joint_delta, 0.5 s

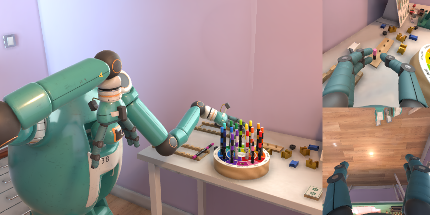R joints 108 78 -60 128 122 -99 0, 303 -189 334, 0 0 -100, 18 98 -1, 126, tips 0 -75 146, 12 74 147, -12 74 147. L joints 41 13 90 95 29 -80 25, 428 674 77, 86 28 -42, 31 -95 1, 16, tips 0 17 145, 12 -16 147, -12 -16 146. Torso joints 477. Base. Camera 829 -924 764, -44 84 -33, 89 45 -5

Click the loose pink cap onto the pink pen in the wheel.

L500514497424506556472499t500500500i500500500m500501500 B500500500
